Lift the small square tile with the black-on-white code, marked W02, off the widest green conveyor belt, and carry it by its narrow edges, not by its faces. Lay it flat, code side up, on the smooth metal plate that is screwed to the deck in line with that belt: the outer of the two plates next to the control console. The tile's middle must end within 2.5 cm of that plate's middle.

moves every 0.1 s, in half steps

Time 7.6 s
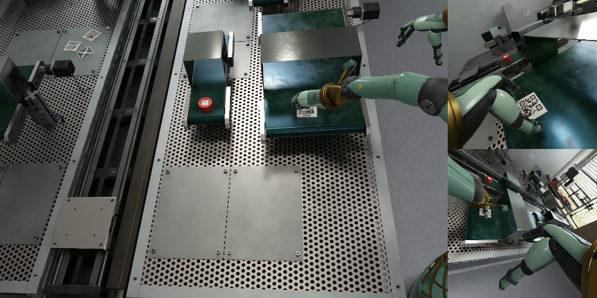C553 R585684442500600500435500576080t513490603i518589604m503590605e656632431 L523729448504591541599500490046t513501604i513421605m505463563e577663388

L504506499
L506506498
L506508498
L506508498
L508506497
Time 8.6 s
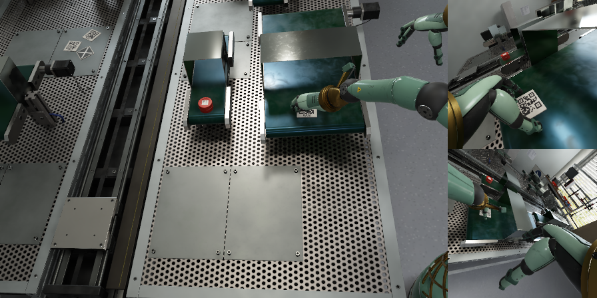C553 R585684442500600500435500576080t513490603i518589604m503590605e656632431 L523731448505591541599500490045t513501604i513421605m505463563e577666389

hold
hold
hold
Lt500494500i500507500
hold
Li500506500
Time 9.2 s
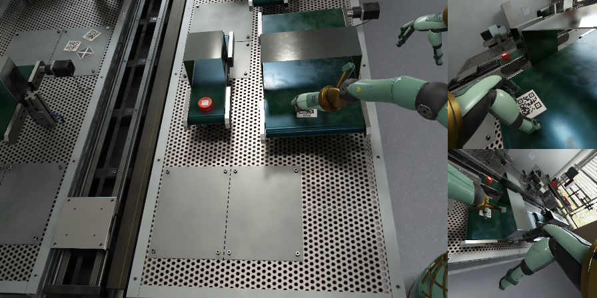C553 R585684442500600500435500576080t513490603i518589604m503590605e656632431 L523731448504591541599500490039t513497604i513427605m505463563e577666389

Lt500495500i500506500
Li500506500
Lt500496500i500506500
Lt500496500i500505500
Lt500496500i500505500
Lt500499500i500501500
Lt500492500i500508500m500500499
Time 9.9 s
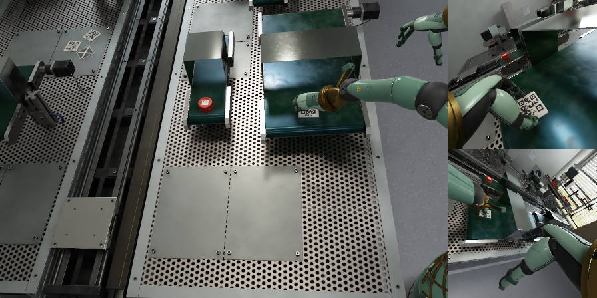C553 R585684442500600500435500576080t513490603i518589604m503590605e656632431 L523731448504591541599500490030t513492604i513434605m505463563e577666389

Lt500490499i501509499m500500497
Lt500489499i501510498
Lt500489499i501511498m500500497
Lt500488499i501512498m500500497
Li501513498
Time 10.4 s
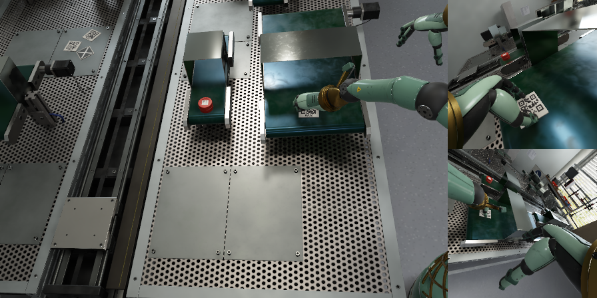C553 R585684442500600500435500576080t513490603i518589604m503590605e656632431 L523731448504591541599500490025t514487605i513437605m505463558e576666389

L506498495t500486498i501514497m500500497
L506490495500498500500t500485498i501515497
L503476490501496502500t500484497i501516496m500500498
L497460480501494502500t500489498i501511498m500500498
L489456466500492500500t500491499i501509499
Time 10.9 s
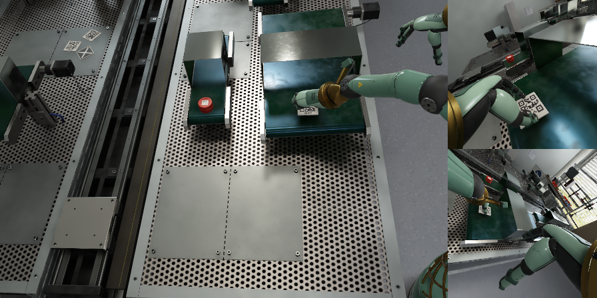C553 R584684442500600500435500576080t513490603i518589604m503590605e656632431 L521725445503591542600500494025t513488605i513437605m505463555e577661388

L476470441500490500500m500499498
L464488419500490500500
L458500411500490500500t500490499i500510498
L456508411500490500500t500488498i500512497
L456514411500492500500t500486498i501514497
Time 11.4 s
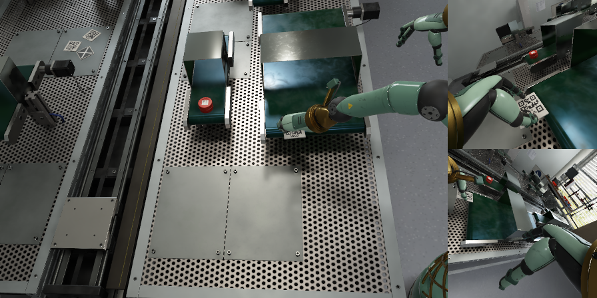C553 R584684442500600500435500576080t513490603i518589604m503590605e656632431 L510724423499591543600499503025t513488605i512437605m505462553e572654378

L457518412498492501500t501483497i502516496
L461526414498490501500t501481496i502518495
L462532416500490500500t501479496i502520495
L462540419500490500500
L462548423500490503500
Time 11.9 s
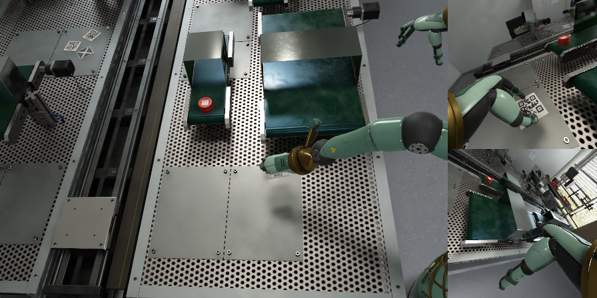C553 R585684442500600500435500576080t513490603i518589604m503590605e657632431 L497733400496590542599499511025t513488605i512437605m505462553e563659366

L467556430500490503500t501481496i503518495
L470560437500490500500t501483497i503516496
L480560453500490500500t501481496i502518495
L489554466500490503500t501479496i502520495
L500540483500494503500
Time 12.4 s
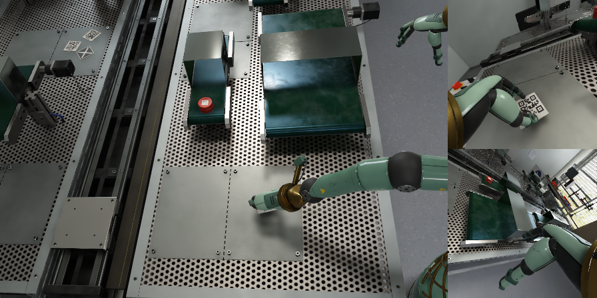C553 R584684442500600500435500576080t513490603i518589604m503590605e657632431 L489749387492590542598500520025t513488605i513438605m505462553e558676358

L504526492500496500500t501482497i502517496
L508512497t501489498i501511498m500500499
Lt500491498i500509498
Lt500491499
hold
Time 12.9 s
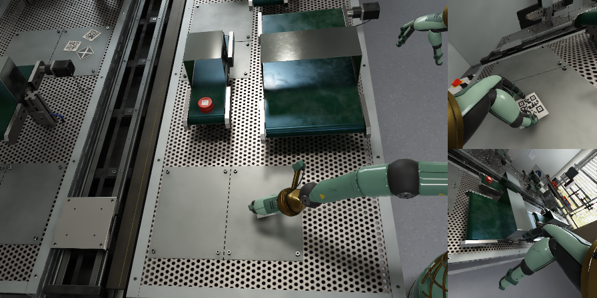C553 R585684442500600500435500576080t513490603i518589604m503590605e657632431 L489752386491590542598500521026t513488604i513438605m505462552e558681357

hold
hold
L511494502
hold
hold
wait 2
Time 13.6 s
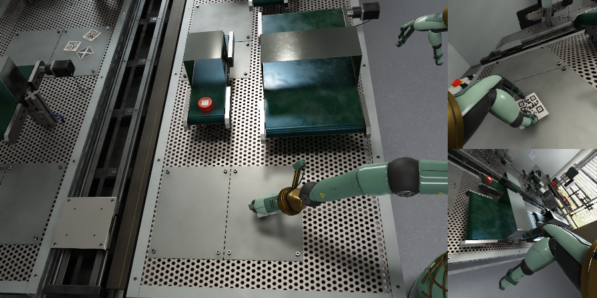C553 R584684442500600500435500576080t513490603i518589604m503590605e657632431 L489752387491590542598500521026t513488605i513438605m505462552e558680357

L510500500
L510504500
L510504500
L510504500
L509504498
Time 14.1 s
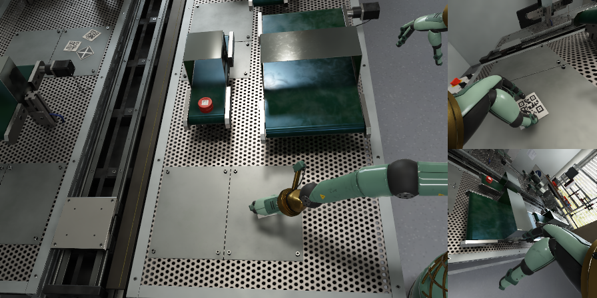C553 R584684442500600500435500576080t513490603i518589604m503590605e657632431 L489753387491590542598500521026t513489605i513438605m505462552e559682357

L509504498
L510506497t500489498i501509498
L509498498t500487498i501511498
L507496500t500486498i501513498
hold
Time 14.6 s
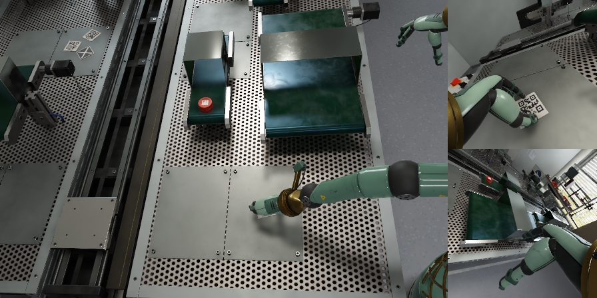C553 R584684442500600500435500576080t513490603i518589604m503590605e656632431 L489753387491590542598500521025t513488604i513437605m505462552e559682357

Li501513497
hold
hold
L512496499t501487498m500500501
L512494499t501494500i501505500m500501503
